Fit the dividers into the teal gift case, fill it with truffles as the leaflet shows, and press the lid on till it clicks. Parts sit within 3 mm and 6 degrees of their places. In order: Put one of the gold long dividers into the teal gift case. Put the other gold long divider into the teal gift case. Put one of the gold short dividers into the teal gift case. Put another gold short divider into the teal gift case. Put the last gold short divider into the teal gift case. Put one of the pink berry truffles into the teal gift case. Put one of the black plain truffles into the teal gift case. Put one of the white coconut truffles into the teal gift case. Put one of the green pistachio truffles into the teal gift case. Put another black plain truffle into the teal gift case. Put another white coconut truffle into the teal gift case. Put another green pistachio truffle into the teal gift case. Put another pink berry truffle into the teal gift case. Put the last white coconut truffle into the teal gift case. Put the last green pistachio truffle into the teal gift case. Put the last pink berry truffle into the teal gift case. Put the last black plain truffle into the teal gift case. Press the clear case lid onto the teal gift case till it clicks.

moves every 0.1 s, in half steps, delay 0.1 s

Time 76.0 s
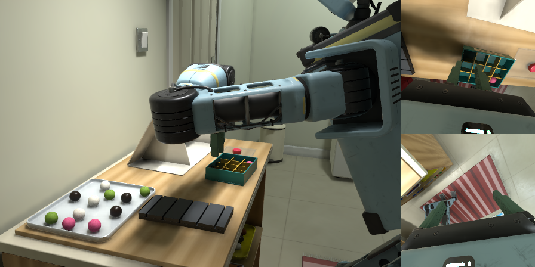C516 R614557620500600500562500578110e686522601 L508586493501600501539499592032e487542422

L417502437
L417502437
L416500436
L417500437e518482445
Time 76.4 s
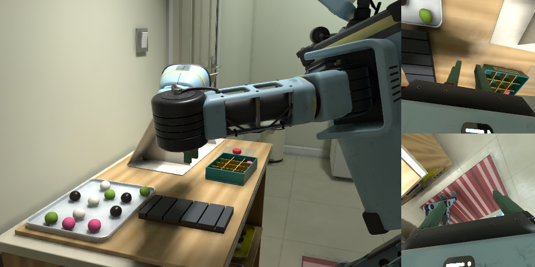C516 R614557620500600500562500578110e686522601 L490586479500600501539499592032e490540405

L417500437
L417500437
L417500437
L417502437
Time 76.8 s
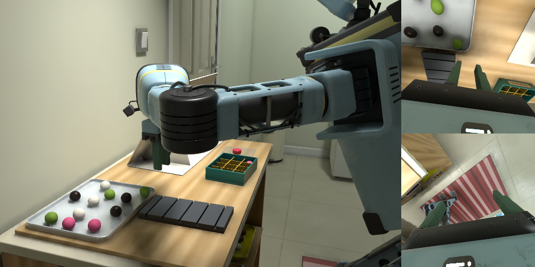C516 R614557620500600500562500578110e686523601 L472586466500600501539499592032e494537393

L419504438
L432520447
L451536462
L471542478
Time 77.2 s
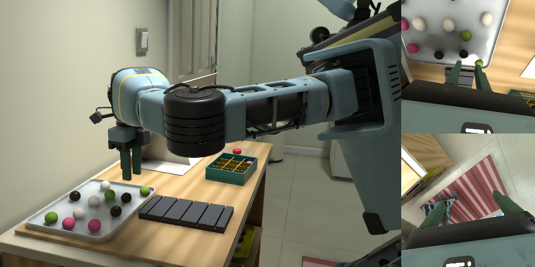C516 R614557620500600500562500578110e686523601 L456589453501600501539499592032e496536388

L490536493
L498520499499500502500
L500506500
hold
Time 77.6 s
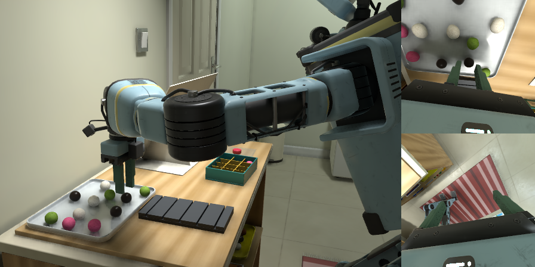C516 R614557620500600500562500578110e686523601 L453595451500600500539500592032e497538388

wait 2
L501508503
L502518504e498498503
L502522501
L500520500500498500500
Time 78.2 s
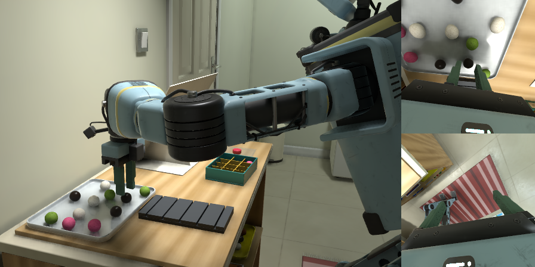C516 R614557620500600500562500578110e686523601 L453597452500600500539500592032e496538388

L500514500
hold
hold
L500500500500500500488
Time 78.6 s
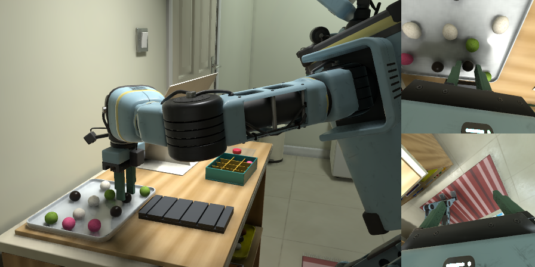C516 R614557620500600500562500578110e686523601 L453600452500600500538500592032e496539389

hold
hold
hold
L500498500
L500484500500500500495
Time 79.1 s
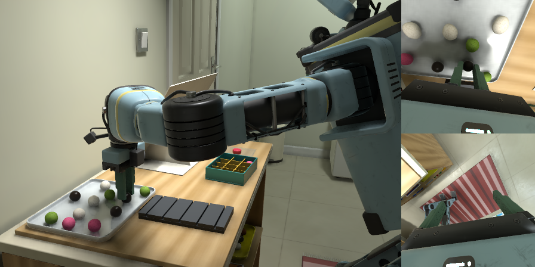C516 R614557620500600500562500578110e686523601 L453600452500600500538500592023e496539389

L502464501
L510444507
L522432515
L546446531
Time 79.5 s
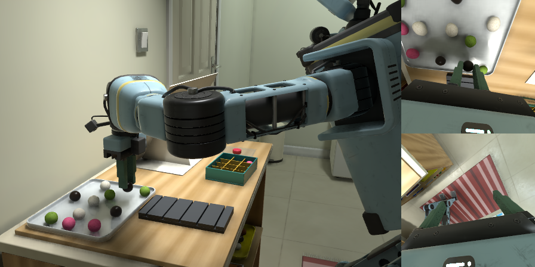C516 R614557620500600500562500578110e686523601 L455590453500600500538500592023e496537388

L568470549
L582488558
L587496561e487500527
L590500560
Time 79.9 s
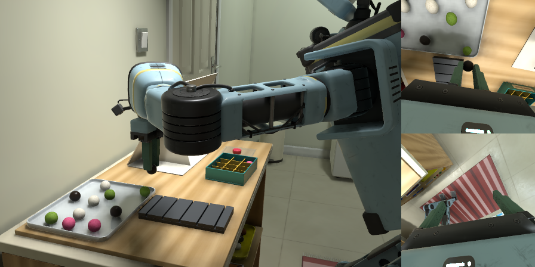C516 R614557620500600500562500578110e686523601 L470584464499600500538500592023e495536390

L590500563
L591502562
L590500563
L588500562501500498500e480508566
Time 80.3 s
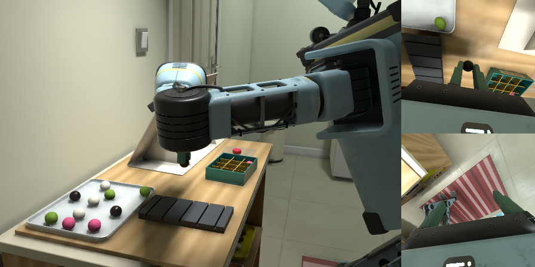C516 R614557620500600500562500578110e686522601 L490585477499600500538501592023e491538399

L588500562e481506571
L591500562
L593500563
L590500563
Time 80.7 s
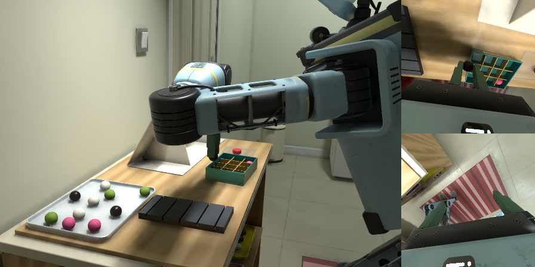C516 R614557620500600500562500578110e686522601 L510585491500600500538500592023e487540416

L587500561
L581506555e505508593
L568514546
L543524529
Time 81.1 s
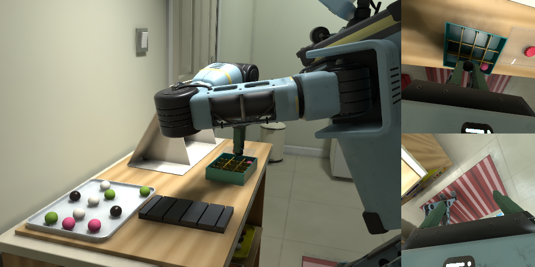C516 R614557620500600500562500578110e686522601 L528586503499600500538501592023e487543438

L520530513
L507520504
L502506501
hold
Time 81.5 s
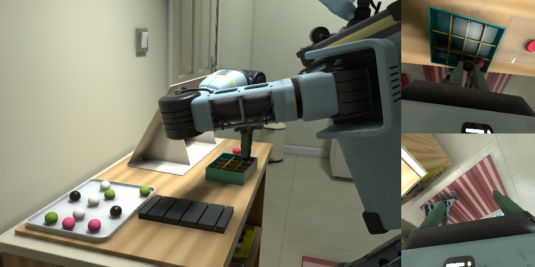C516 R614557620500600500562500578110e686522601 L532590506500600500538500592023e489546444

hold
hold
L500512500
L500524500
L500530500
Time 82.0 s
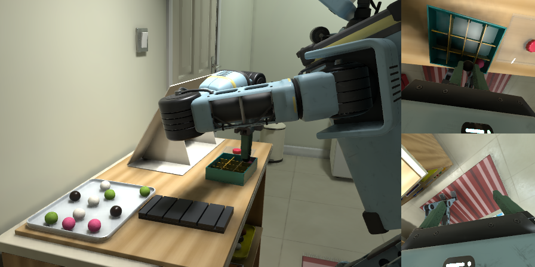C516 R614557620500600500562500578110e686522601 L532592506500600500538500592023e489547444

L498528499
L500518500
L500506500501502498510
L500500500501502498509
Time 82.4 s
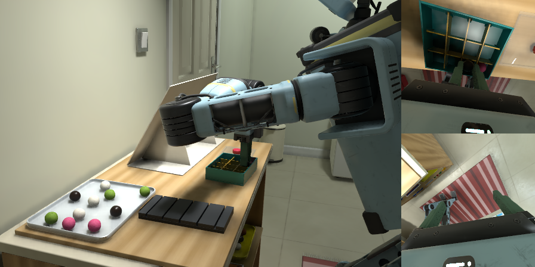C516 R614557620500600500562500578110e686522601 L532597506500600500539500592023e489550443

L500500500500500500500
hold
L500498500
L500484500
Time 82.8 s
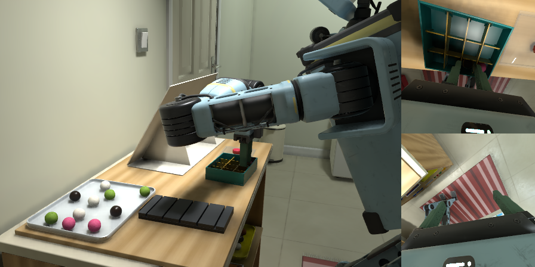C516 R614557620500600500562500578110e686522601 L532597506500600500539500592032e489550443

L498468499
L492452497
L484446492
L469464482
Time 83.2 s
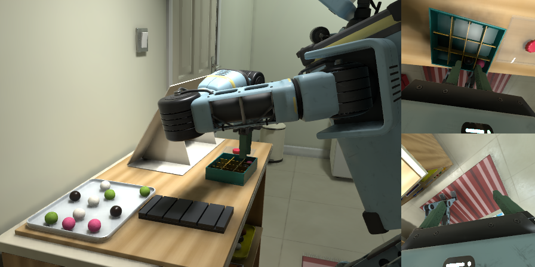C516 R614557620500600500562500578110e686522601 L531589506500600500539500592032e489547443

L450488471
L429500459e491486424
L413500453e494484412
L407500452e501486413
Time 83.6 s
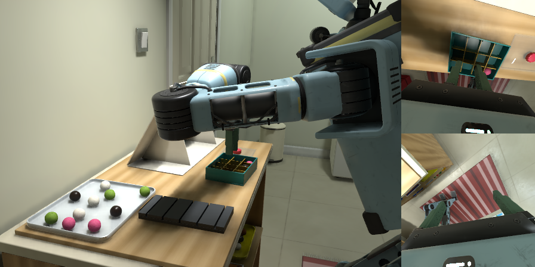C516 R614557620500600500562500578110e686522601 L518586499500600500539500592032e487543432

L406500453
L405500455
L404502457
L402502460499500502500
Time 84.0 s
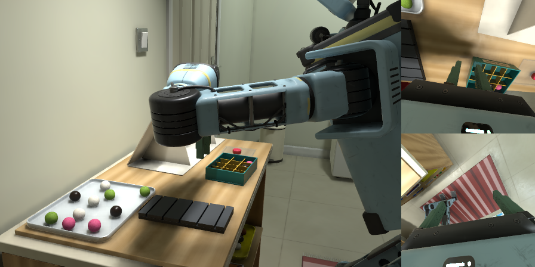C516 R614557620500600500562500578110e686523601 L498586488501600500539499592032e487541414

L400500462
L400500462
L399502463e506490477
L399502468e502488489
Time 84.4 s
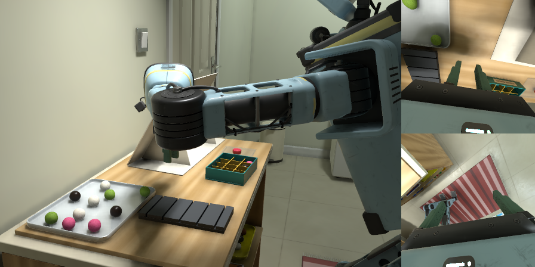C516 R614557620500600500562500578110e686523601 L476586480501600500539500592032e489539405

L399500471
L398500472
L398500472
L406500478
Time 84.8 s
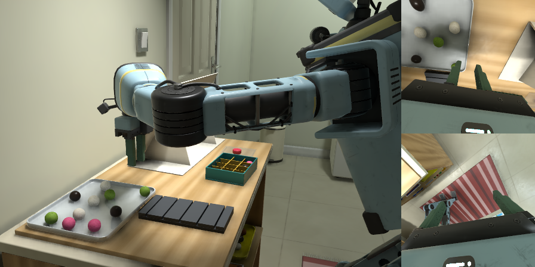C516 R614557620500600500562500578110e686522601 L453586473501600500539499592032e489538405

L417502483
L440516489
L461532493
L481540499
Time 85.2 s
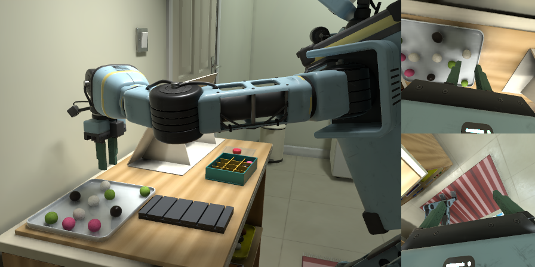C516 R614557620500600500562500578110e686522601 L438588469501600501539499592032e488538411

L493536500
L499520502499500502500
hold
L502500501
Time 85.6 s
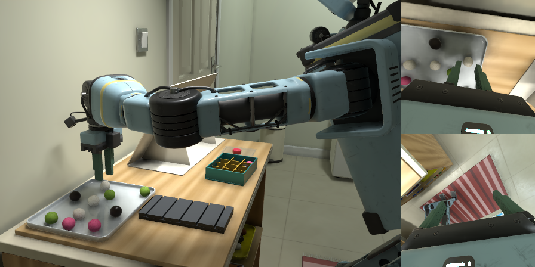C516 R614557620500600500562500578110e686522601 L436594469500600500539500592032e488541413

hold
hold
hold
L500510500
L498520499
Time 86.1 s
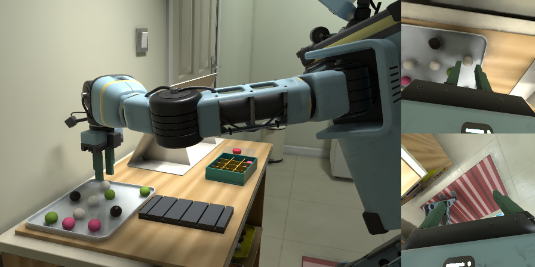C516 R614557620500600500562500578110e686522601 L436594469500600500539500592032e488541412

L499524497
L501522498e501502498
L500516500e500498500
hold
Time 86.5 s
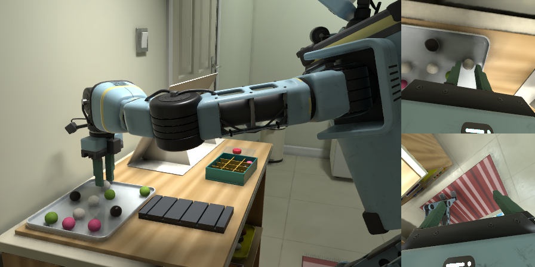C516 R614557620500600500562500578110e686522601 L436599469500600500539500592032e488542412

hold
hold
L500500500500500500487
hold
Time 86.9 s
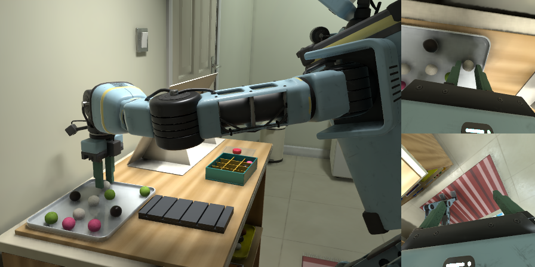C516 R614557620500600500562500578110e686522601 L436600469500600500539500592032e488542413

hold
hold
L500492500
L500476500500500500496
L506454502
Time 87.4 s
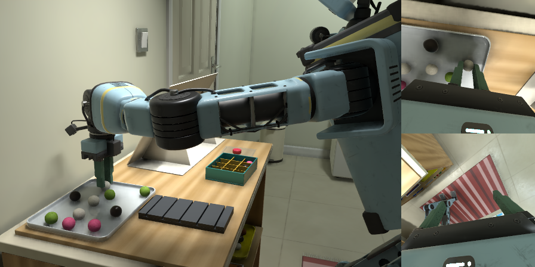C516 R614557620500600500562500578110e686522601 L436599469500600500539500592023e488542413

L518434505
L540436512
L569458523
L591480530
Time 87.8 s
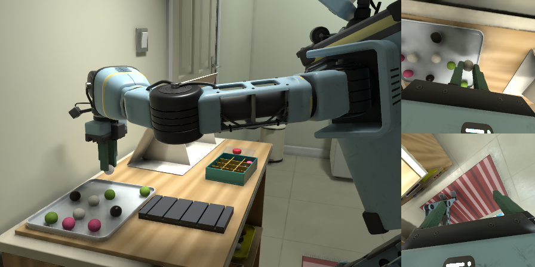C516 R614557620500600500562500578110e686522601 L440587470500600500539500592023e488538410

L602494531e506498477
L606500533e504496483
L606502533501498498500
L606500536
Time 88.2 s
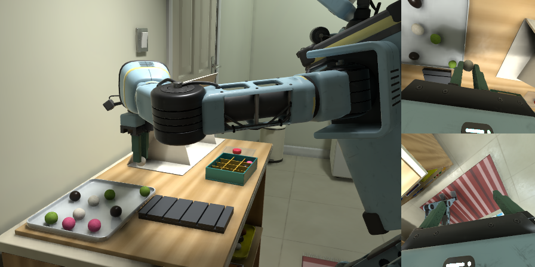C516 R614557620500600500562500578110e686523601 L462584477499600500539501592023e489537406

L607500534
L607500534
L607500534
L606500536
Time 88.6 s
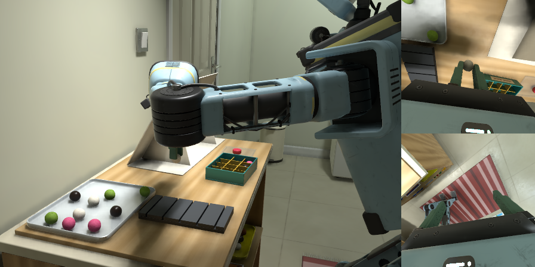C516 R614557620500600500562500578110e686523601 L485584484499600500538500592023e489539408

L605500534e491504549
L606500533
L606500533
L600504531
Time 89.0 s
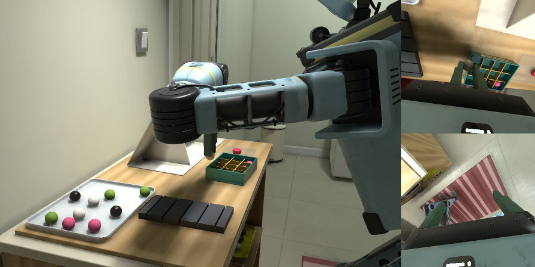C516 R614557620500600500562500578110e686522601 L508584492499600500538500592023e487540419

L589508529501500498500
L569518523
L538528511
L515526503
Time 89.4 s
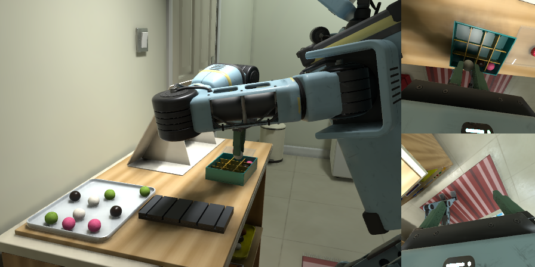C516 R614557620500600500562500578110e686522601 L527586498499600500538500592023e487544433

hold
L500504500
hold
hold
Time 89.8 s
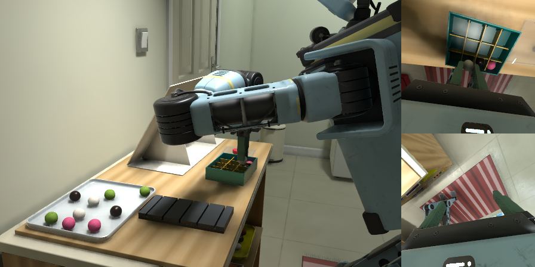C516 R614557620500600500562500578110e686522601 L529590498500600500538500592023e487546434

hold
L500512500500502500500
L500526500
L500532500
